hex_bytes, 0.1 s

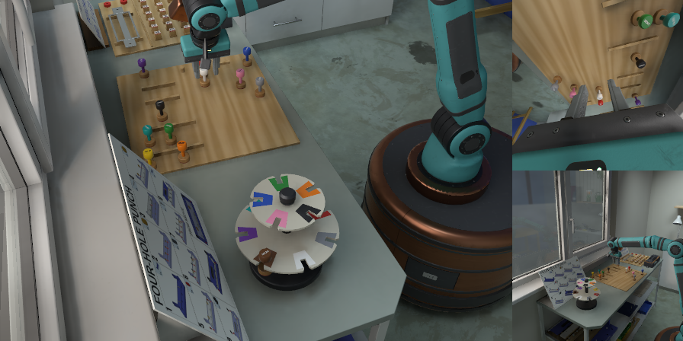R -144 781 1159, -8 95 30, -96 1 -28, 37. Camera 956, -2 70 71, 100 2 0

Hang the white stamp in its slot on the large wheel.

6D17D08CE7FF7FC7EFA92
